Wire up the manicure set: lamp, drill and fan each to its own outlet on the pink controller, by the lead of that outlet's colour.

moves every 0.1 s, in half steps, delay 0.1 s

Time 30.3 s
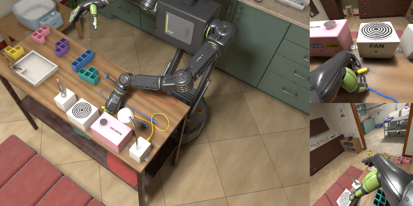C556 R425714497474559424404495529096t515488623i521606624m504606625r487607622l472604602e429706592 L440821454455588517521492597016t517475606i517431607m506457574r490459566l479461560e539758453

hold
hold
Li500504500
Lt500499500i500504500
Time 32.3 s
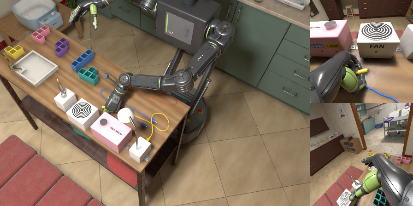C556 R425714497474559424404495529096t515488623i521606624m504606625r487607622l472604602e429706592 L440821454455588517521492597002t517466606i519442608m507457566r490460559l479460553e539757453

L504440501510466498500m500499499r500498499l500499499
L506432502514454499500
L510434501515448498500t501496498i501505497m500499499e471464517
L521440497517446499500t501495497i501506496m500499499r500499499l500499499
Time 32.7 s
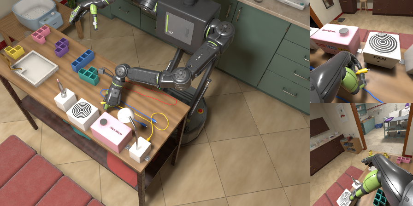C556 R425714497474559424404495529096t515488623i521606624m504606625r487607622l472604602e430706592 L441808454452587512495484599002t517466606i518442608m507456564r490458557l478459552e537755454

L531446492514444502500t501494497i502507496
L544458486516444503500t501493497m500500499
L553472482516446506500t501492497i502508496e509484487
L558490479515444508500m500500499r500500499e513482482
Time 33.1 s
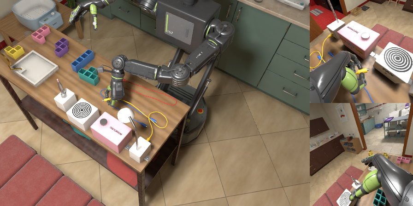C556 R425714497474559424404495529096t515488623i521606624m504606625r487607622l472604602e430706592 L447799452448586501457473586002t518466606i520443608m507455563r490457556l478458551e535750455

L557504481515446508500i501509495e515492483
L550518483512450508500t501492496
L540526487510456506500t501493497i500508496e515514492
L531526492508464507500t500496498i499505497e507506495
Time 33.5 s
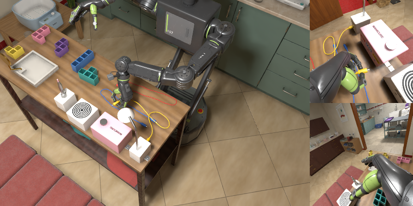C556 R425714497474559424404495529096t515488623i521606624m504606625r487607622l472604602e429706592 L458801447445583489431462561002t518466606i520443608m507455563r490457556l478458551e539749451

L521520494506474505500i500504498e503500497
L513510498503486503500m500500501r500500501e500502500
Ll501501501
hold
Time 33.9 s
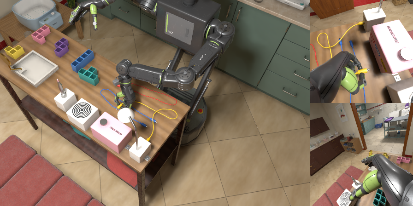C556 R425714497474559424404495529096t515488623i521606624m504606625r487607622l472604602e430706592 L461804446445581483423458548002t517466606i519443608m507455563r490457556l478458551e540750450

hold
L495506493
L490516484499498502500
L483528474497498503500
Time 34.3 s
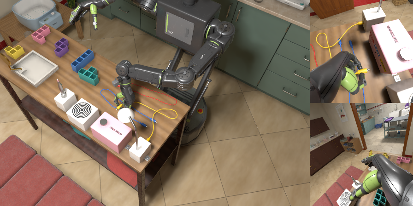C556 R425714497474559424404495529096t515488623i521606624m504606625r487607622l472604602e430706592 L461805445445582482423458548002t517466606i519443608m507455564r490457557l479459552e540750450

L480532469497498503500
L481526473t501496498i500505497
L487516478t501495498i500506497
L490508484i501506497r500500499l500499499
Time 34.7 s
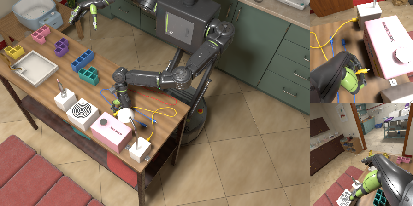C556 R425714497474559424404495529096t515488623i521606624m504606625r487607622l472604602e430706592 L456812439444581481423458547002t517466606i518443608m507455564r490457557l479459552e537753454

L495502488m500500499
L497500495
L500498497
L498498496
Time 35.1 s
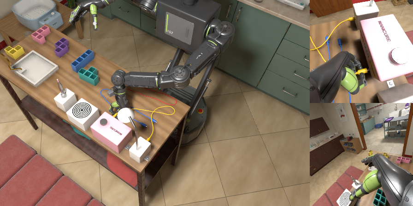C556 R425714497474559424404495529096t515488623i521606624m504606625r487607622l472604602e430706592 L455813437444581481423458547002t517466606i519443608m507455563r490458556l478458551e536753455

L497496492
L497496492
L497496492
L497496495t502494497i501507496
